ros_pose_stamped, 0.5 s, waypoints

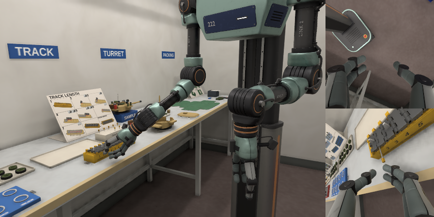R 473 -351 52, 59 -46 -66, -77 -8 -64, 14, tips 0 -16 146, 12 15 147, -12 15 146. L 334 235 102, -4 0 -100, 65 76 -2, 62, tips 0 40 146, 12 -39 147, -12 -39 147. Base. Camera 861 568 441, -59 -78 -20, -80 61 -3
right_pose: {position: {x: 0.4731, y: -0.3509, z: 0.0518}, orientation: {x: -0.612, y: 0.674, z: -0.407, w: 0.071}}
right_gripper: {position: 0.0139}
right_thumb: {thumb_x: 0.0000, thumb_y: -0.0163, thumb_z: 0.1458}
right_index: {index_x: 0.0115, index_y: 0.0147, index_z: 0.1469}
right_middle: {middle_x: -0.0115, middle_y: 0.0147, middle_z: 0.1464}
left_pose: {position: {x: 0.3338, y: 0.2348, z: 0.1024}, orientation: {x: -0.346, y: -0.938, z: 0.005, w: 0.020}}
left_gripper: {position: 0.0615}
left_thumb: {thumb_x: 0.0000, thumb_y: 0.0399, thumb_z: 0.1458}
left_index: {index_x: 0.0115, index_y: -0.0389, index_z: 0.1469}
left_middle: {middle_x: -0.0115, middle_y: -0.0386, middle_z: 0.1469}
base: {forward: 0.0000, left: 0.0000, turn_left: 0.000}

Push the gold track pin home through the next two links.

right_pose: {position: {x: 0.4752, y: -0.3568, z: 0.0533}, orientation: {x: -0.611, y: 0.675, z: -0.408, w: 0.071}}
right_gripper: {position: 0.0138}
right_thumb: {thumb_x: 0.0000, thumb_y: -0.0163, thumb_z: 0.1459}
right_index: {index_x: 0.0115, index_y: 0.0145, index_z: 0.1470}
right_middle: {middle_x: -0.0115, middle_y: 0.0142, middle_z: 0.1465}
left_pose: {position: {x: 0.3337, y: 0.2347, z: 0.1024}, orientation: {x: -0.352, y: -0.936, z: 0.003, w: 0.024}}
left_gripper: {position: 0.0606}
left_index: {index_x: 0.0115, index_y: -0.0381, index_z: 0.1468}
left_middle: {middle_x: -0.0115, middle_y: -0.0381, middle_z: 0.1460}
base: {forward: 0.0002, left: -0.0004, turn_left: -0.001}
